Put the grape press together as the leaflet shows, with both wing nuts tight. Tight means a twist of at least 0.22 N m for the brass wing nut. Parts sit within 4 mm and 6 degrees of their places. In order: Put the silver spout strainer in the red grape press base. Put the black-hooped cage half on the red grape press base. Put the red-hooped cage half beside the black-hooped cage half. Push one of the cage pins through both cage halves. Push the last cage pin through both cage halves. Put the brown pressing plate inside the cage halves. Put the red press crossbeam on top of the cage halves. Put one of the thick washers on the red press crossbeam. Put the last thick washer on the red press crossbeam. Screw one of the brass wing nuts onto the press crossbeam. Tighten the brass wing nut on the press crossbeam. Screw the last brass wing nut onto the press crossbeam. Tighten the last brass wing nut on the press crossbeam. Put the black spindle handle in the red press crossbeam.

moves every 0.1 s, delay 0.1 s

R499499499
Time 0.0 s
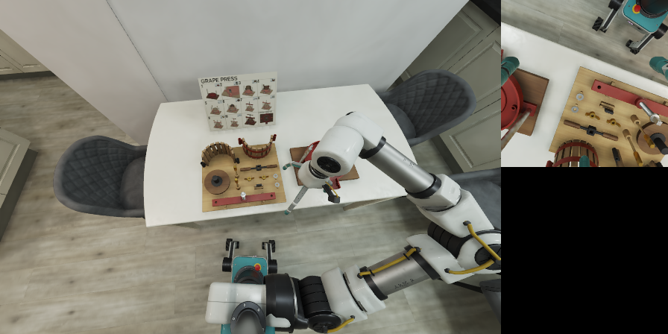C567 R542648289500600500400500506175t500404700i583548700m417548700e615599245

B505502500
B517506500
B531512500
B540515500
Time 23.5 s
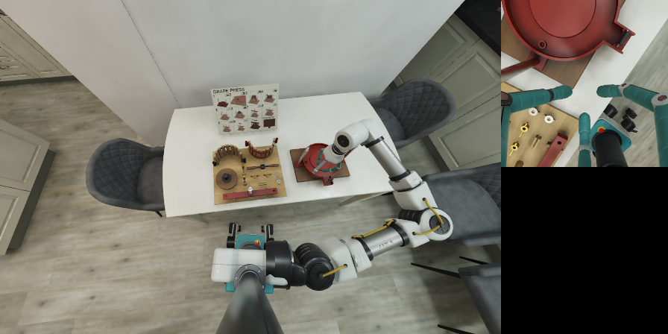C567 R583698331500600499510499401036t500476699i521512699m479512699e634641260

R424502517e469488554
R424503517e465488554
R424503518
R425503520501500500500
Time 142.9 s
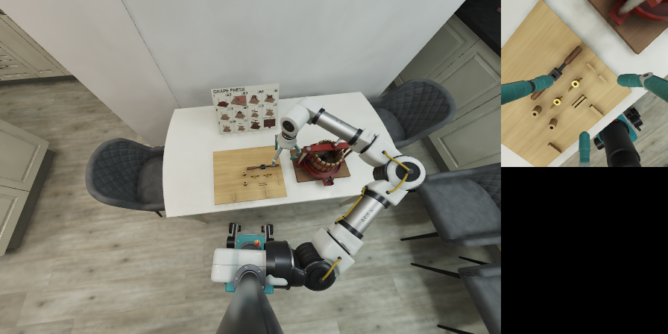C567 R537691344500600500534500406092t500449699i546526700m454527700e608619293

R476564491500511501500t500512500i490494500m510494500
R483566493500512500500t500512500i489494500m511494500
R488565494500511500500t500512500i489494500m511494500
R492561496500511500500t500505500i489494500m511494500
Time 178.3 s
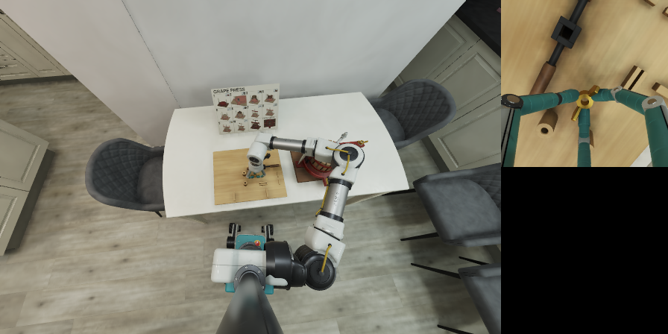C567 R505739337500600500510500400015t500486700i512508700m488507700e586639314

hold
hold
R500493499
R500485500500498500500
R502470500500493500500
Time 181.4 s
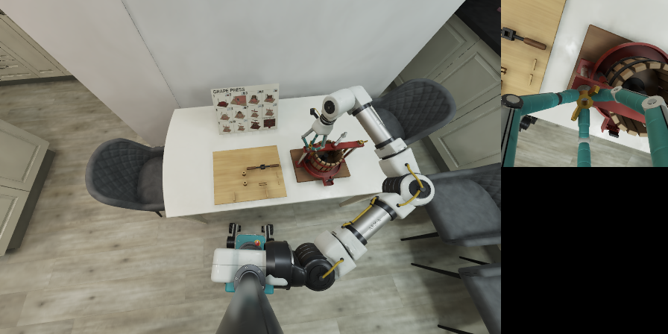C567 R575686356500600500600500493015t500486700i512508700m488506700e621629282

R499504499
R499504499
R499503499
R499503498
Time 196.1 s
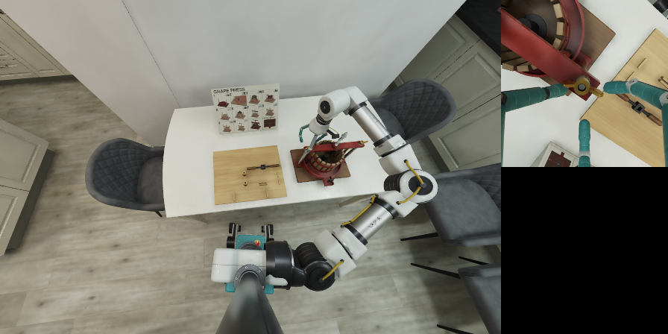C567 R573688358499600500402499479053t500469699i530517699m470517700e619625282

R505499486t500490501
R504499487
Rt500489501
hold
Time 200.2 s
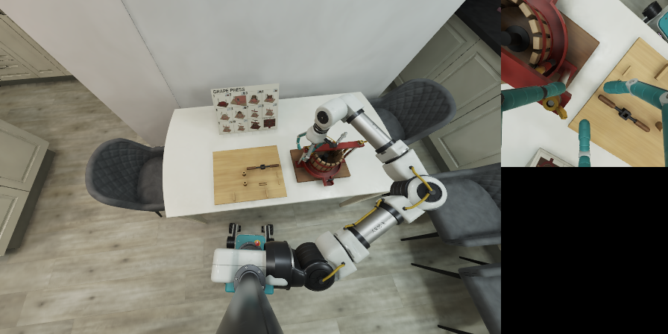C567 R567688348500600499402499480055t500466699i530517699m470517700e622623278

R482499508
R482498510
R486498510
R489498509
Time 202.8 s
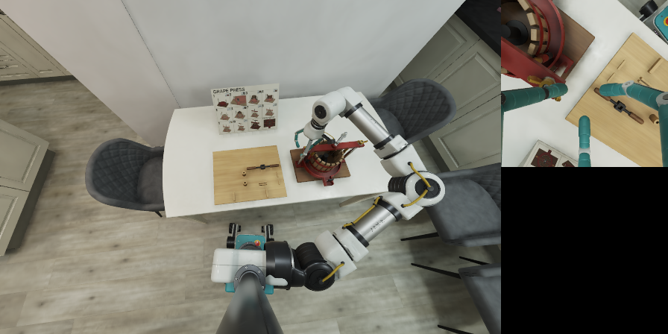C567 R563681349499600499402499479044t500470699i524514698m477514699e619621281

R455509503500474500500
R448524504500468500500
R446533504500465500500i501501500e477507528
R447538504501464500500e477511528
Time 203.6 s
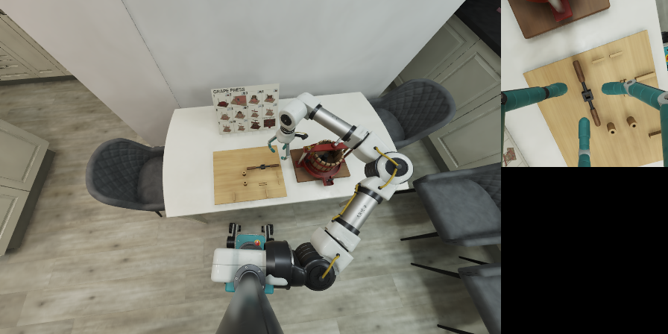C567 R535695352501600500435500424050t500469700i527516699m473515699e604623298

R463554502501464500500
R469557501501464500500
R475559501501464500500
R482557500500466501500
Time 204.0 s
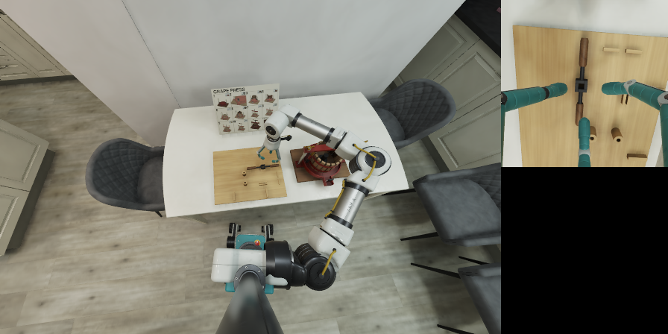C567 R524710353501600500466500406050t500469700i527516699m473515699e597631306

R487553500500470501500
R492542499501478501500
R495530499501487500500
R498517499501494500500
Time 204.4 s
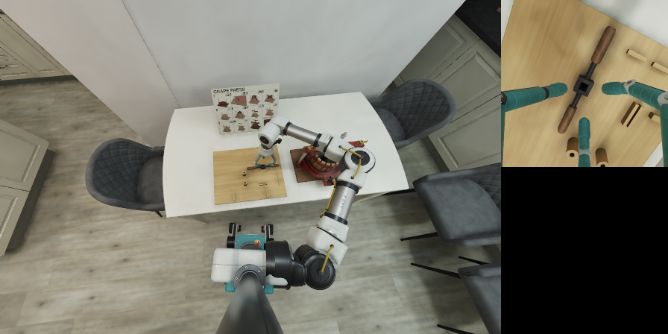C567 R519728354500600499501499400050t500469700i527516699m473515699e594641310

hold
hold
hold
R499499499
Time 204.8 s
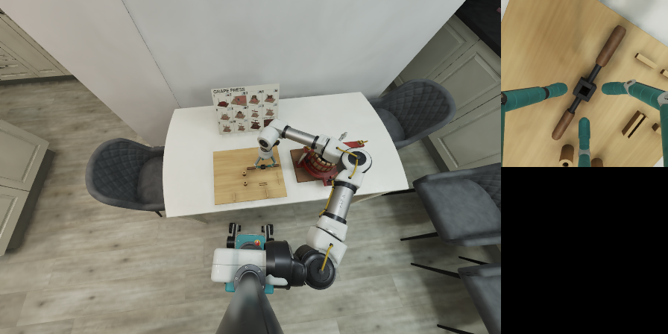C567 R518735354500600500510500400050t500469700i527516699m473515699e594643310

hold
R499500499
R499504499
R499511499
R499520499e498508502
R499526499
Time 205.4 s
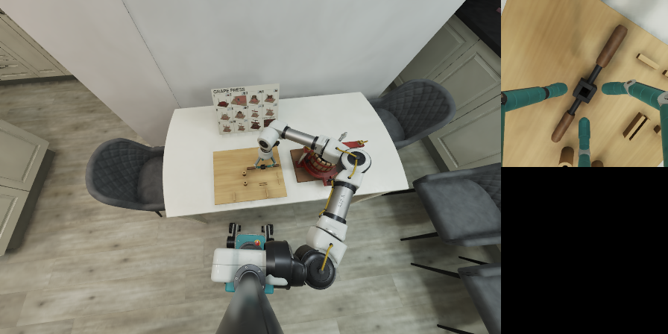C567 R518737354500600500510500400050t500469700i527516699m473515699e594644311

R499526499
R499521499
R499513499
hold
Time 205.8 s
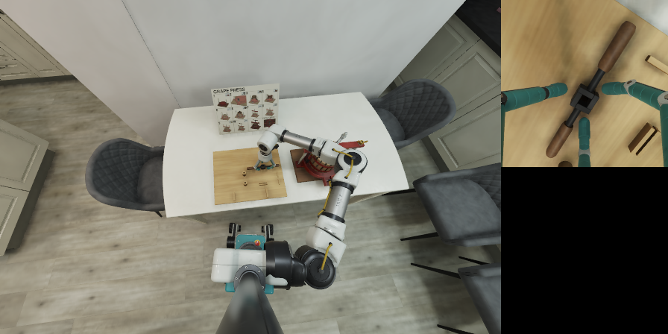C567 R518745354500600500509500400050t500469700i527516699m473515699e592647311

R499502499
hold
hold
hold
Rt500503500i498499500m503499500
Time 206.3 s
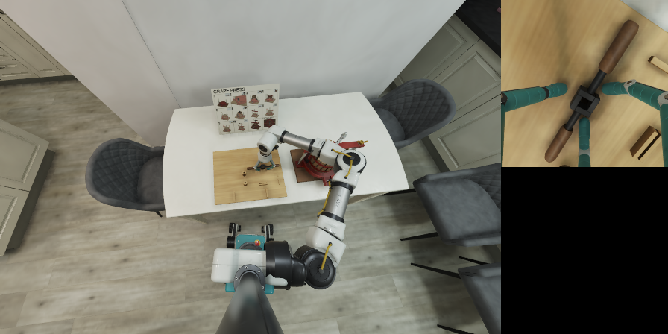C567 R518746354500600500510500400050t500469700i527516699m473515699e592648311

Rt500509500i493496500m507496500
Rt500512500i490494500m510494500
Rt500506500i490494500m509495500
Rt500505500i496498500m504498500
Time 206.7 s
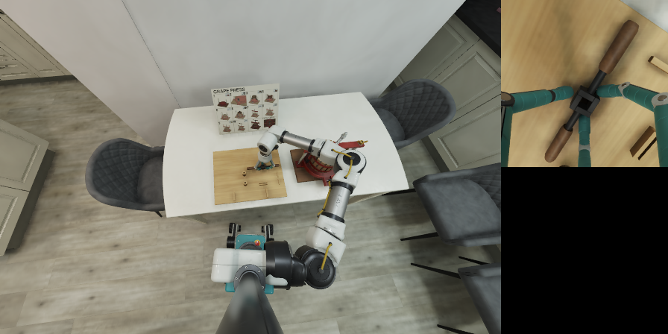C567 R518746354500600500510500400031t500479700i520511699m480511700e592648311

Rt500503499i496498499m505498499
Rt500513496i484491494m517491494
Rt500522492i472484488m528484488
Rt500523491i470483486m531482485
Rt500521492i471484487m530483486
R499497499i471484487
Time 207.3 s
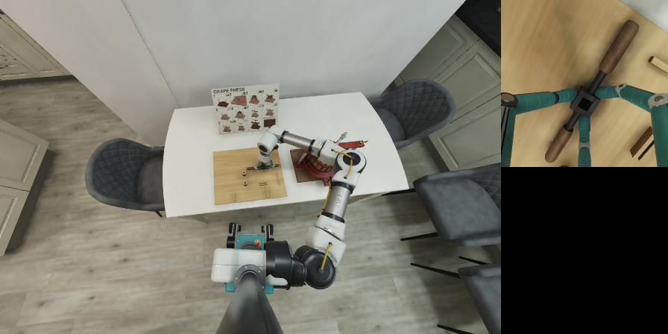C567 R518746354500600500509500400025t500483698i518510699m483510699e592648311

R499491499t500522492i468483486m532482485
R499485499t500523491i467482485m533481484
R499479499
R499478499
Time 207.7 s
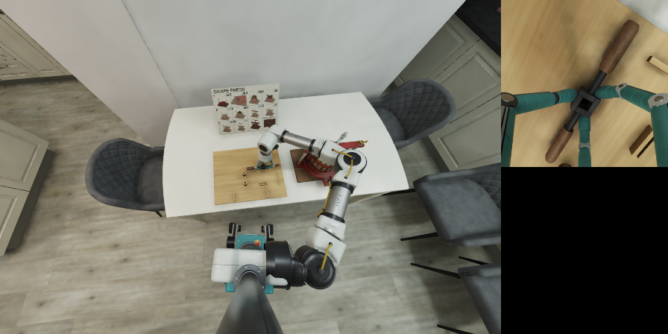C567 R518745354500600500510500400025t500484698i518510699m483510699e593647311

R499483500
hold
R499495499i466482485
hold
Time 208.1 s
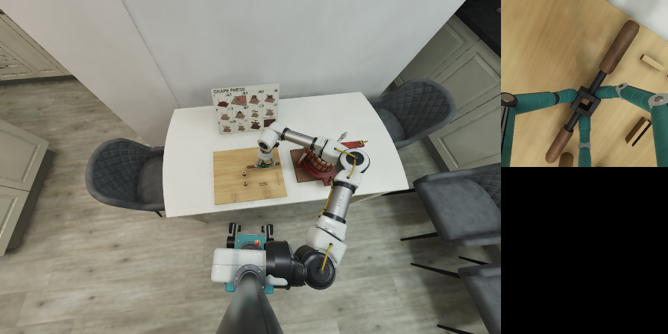C567 R518739354500600500510500400025t500484698i518510699m483510699e593645311

hold
hold
R499493499
R500485499
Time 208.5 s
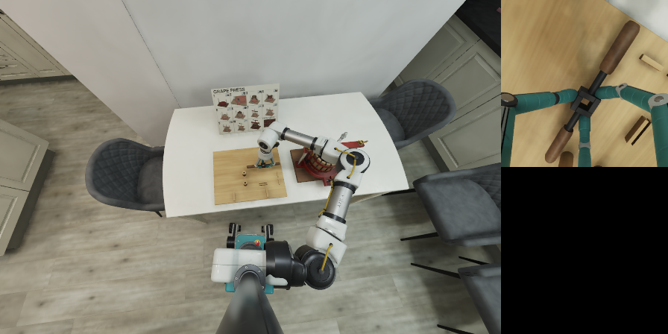C567 R518739354500600500510500400025t500484698i518510699m483510699e593644311

R500469499
R501454499
R503441500
R504433499499500500500e506470491
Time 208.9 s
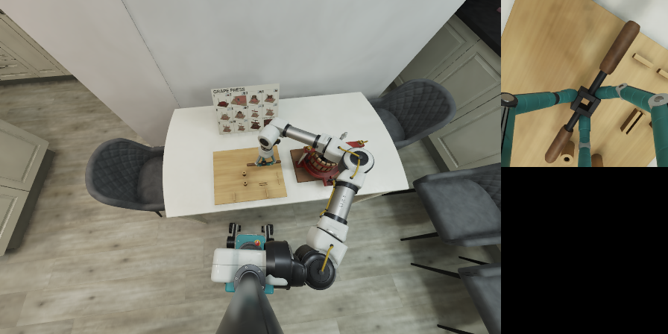C567 R519729354500600501509501400025t500484698i518510699m483510699e594641310

R507429500e506469490
R509427500e506469489
R512427500e507470487
R515427500t500522492i466483484m534482484
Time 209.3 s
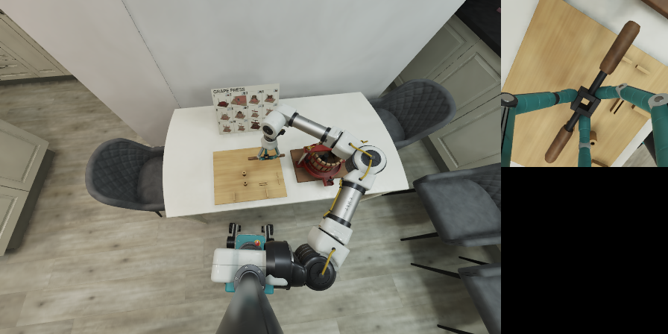C567 R521707354500600500509500400025t500484698i518510699m483510699e596631307

R520429500
R524431501
R530434502
R535436502499500500500
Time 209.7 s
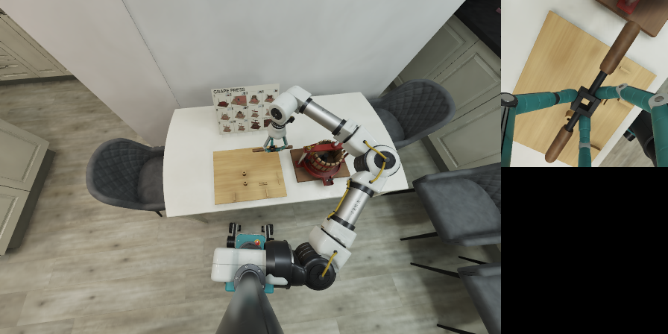C567 R528686355500600500509500400025t500484698i517511699m483510699e598623303

R542440502
R547445503
R554452504e516487480
R558459504499500499500e517485476
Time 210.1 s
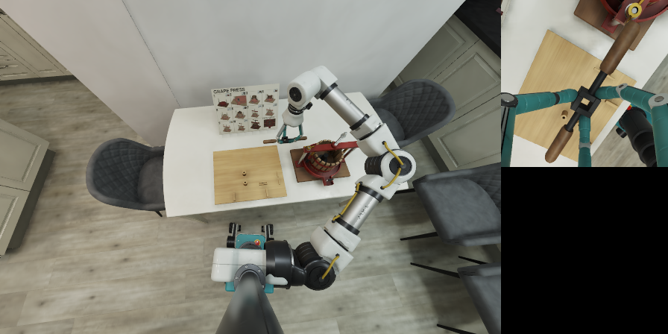C567 R542668356499600499509499400025t500484698i517511699m483510699e603617297

R563467504e518485474
R566473504e518489475
R568479504e518490475
R570484505i465483484m535482484e517495478
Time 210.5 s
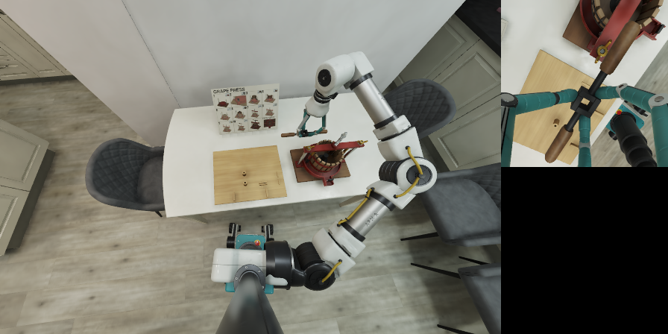C567 R562657357500600498509498400025t500484698i517511699m483510699e608612288

R570487505e516499481
R571489505e514503486
R570492505e512504489
R570496505
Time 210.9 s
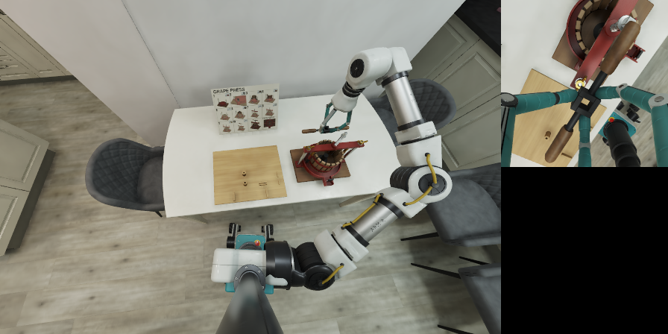C567 R582653359499600498509498400025t500484698i517511699m483510699e613611282

R565502504500500499500
R558508503t500521493i466483485m535483484
R542512502
R526513501
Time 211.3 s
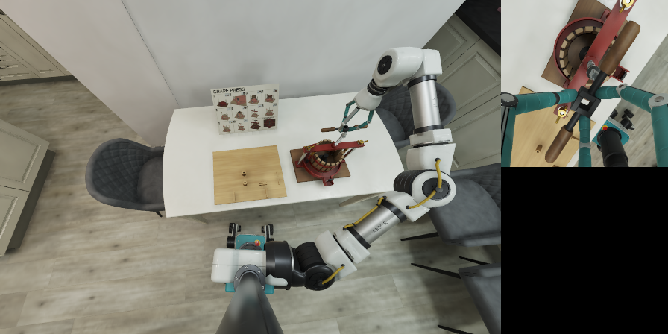C567 R605654360499600498509498400025t500484698i518511699m483511699e616613279

R512509500500500499500
hold
Rt500520493i466484485m534483484
hold
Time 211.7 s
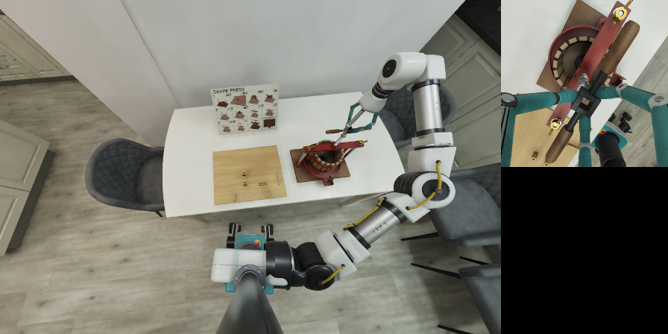C567 R610658361500600497509497400025t500484698i518511699m483511699e617615278

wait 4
Ri465484484m535483483
hold
R498498498
hold
hold
R498498499
hold
R498501499
R498504499
R498505499
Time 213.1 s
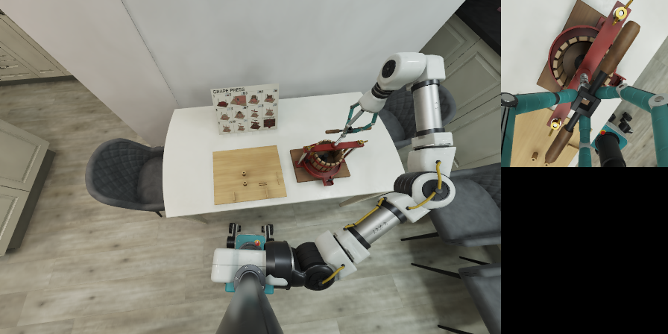C567 R610658361500600497509497400025t500484698i517511699m483511699e617615278

R499505499
R498505498
R498506498
R498507498i464485484m536484483
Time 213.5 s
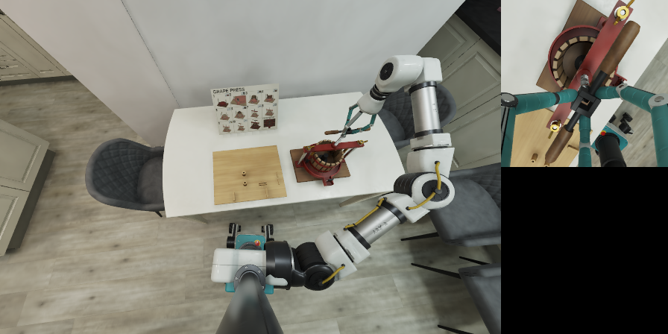C567 R610660361500600497509497400025t500484698i517511699m483511699e618616278

R499509499
R499509499
R499509499
R498508498
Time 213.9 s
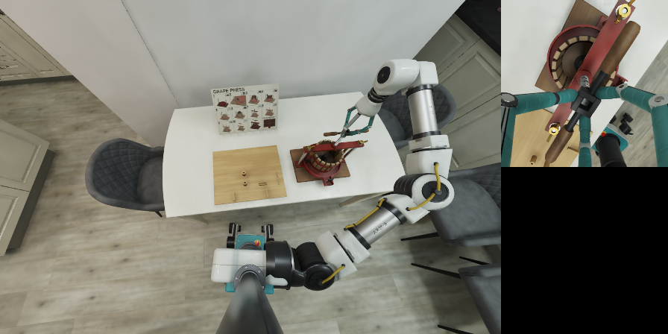C567 R610663361500600497509497400025t500484698i517511699m483511699e619617277

R498506498
hold
hold
hold
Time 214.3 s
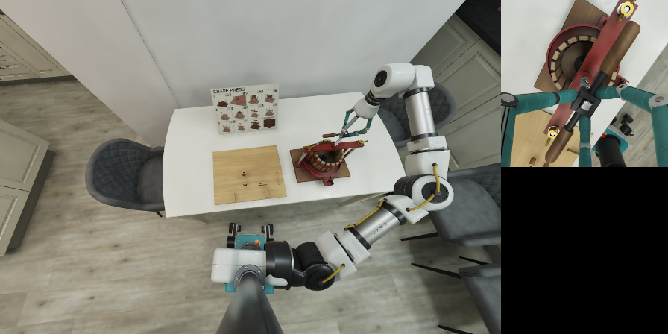C567 R609666361500600497509497400025t500484698i517511699m483511699e620619277

R499498499
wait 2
Rt500514496i473489489m528488489
Rt500505499i490496497m510496497
Rt500499500i501500500m499500500
Rt500499500i501501500m499501500
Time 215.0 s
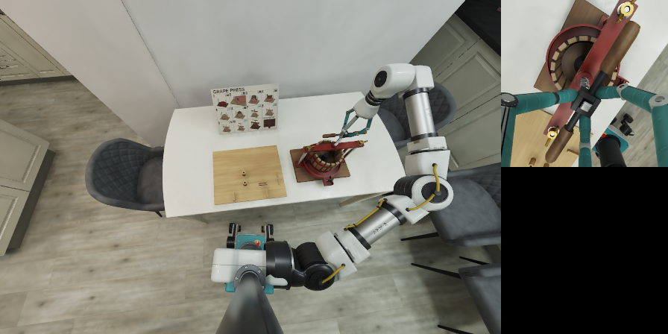C567 R610666361500600497509497400026t500484698i518511699m483511699e620619277

Rt500498500i501501500m499501500
Rt500498500i501501500m499501500
Rt500494500i504502500m496502500
Rt500491501i507503500m493503500
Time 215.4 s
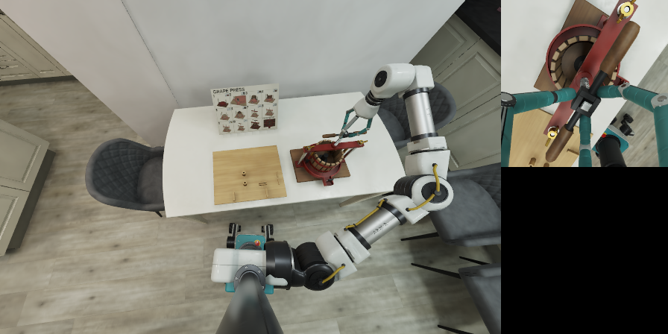C567 R610666361500600497509497400032t500481698i520513699m480513700e620619277

Rt500492501i505502500m495502500
hold
Rt500498500
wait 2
R498493499t500494500i504502500m495502500
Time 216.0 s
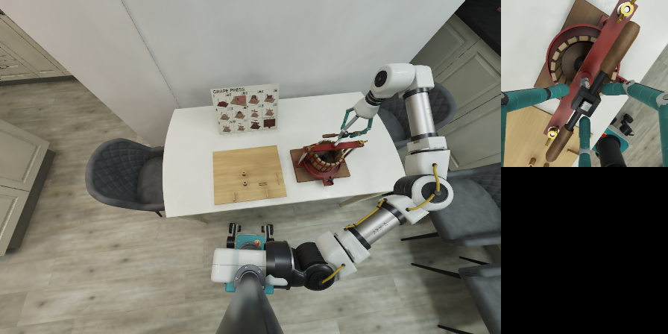C567 R610666361500600497509497400046t500471699i526515699m474515700e620619277

R498484498t500488500i509505500m490505500
R498469497i509505500m491505500
R496456493
R492450482500500500500e492476493
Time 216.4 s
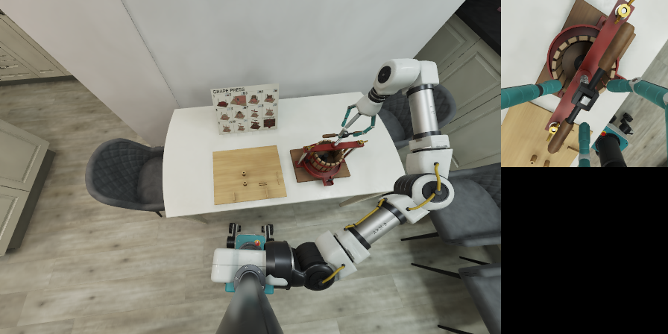C567 R610661360500600497509498400067t500460699i534520699m465520700e619617277

R487450470e497473483
R482458455e508480471
R478466445e514486464
R476474442e516490460
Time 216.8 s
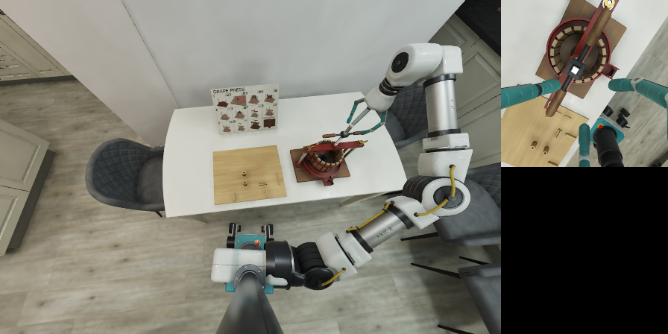C567 R607647353500600498509498400069t500459699i535520699m465520700e618609273

R477479445e513489461
R480483455e509491468
R486488467e506493477
R491493481
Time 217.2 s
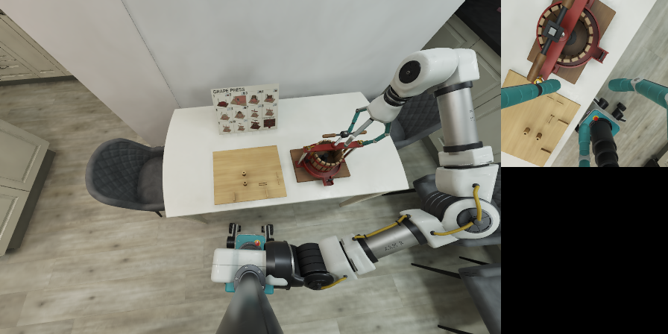C567 R599639335500600498509498400069t500459699i535521699m465520700e622605261

hold
R497498496
hold
hold
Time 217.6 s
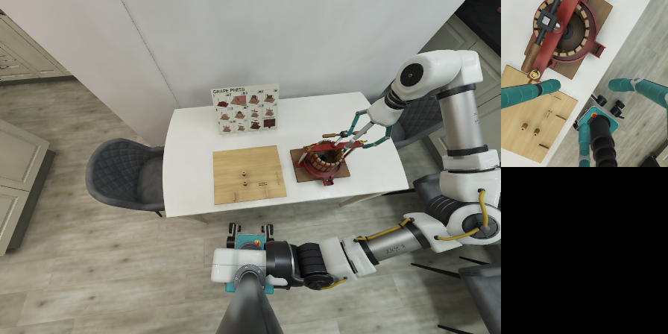C567 R597639332500600497509497400069t500459699i535521699m465520700e622604257

hold
hold
hold
hold
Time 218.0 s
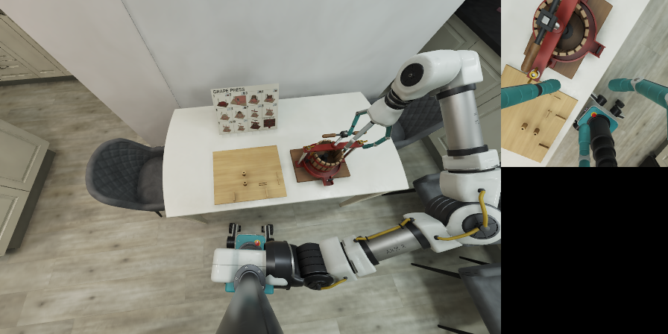C567 R597639332500600497509497400069t500459699i535521699m465520700e622604257

hold
hold
hold
hold
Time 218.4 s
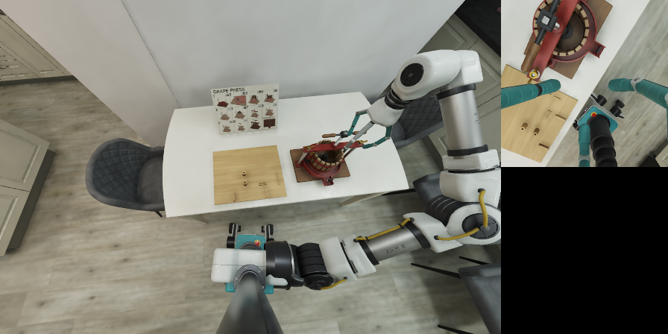C567 R597639332500600497509497400069t500459699i535521699m465520700e622604257

done
